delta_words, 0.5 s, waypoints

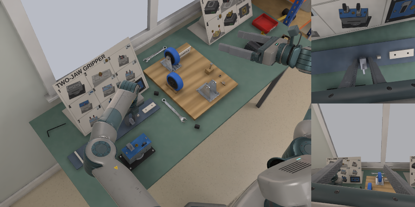R 300 697 704, -75 30 59, 66 24 71, 128. L -70 1182 637, 0 100 0, 75 0 67, 33. Base. Camera 1212, 4 85 53, 100 -4 0

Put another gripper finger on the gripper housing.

R right 0 tipaway 0 L down 2 tipaway 0 close 33 B500500500
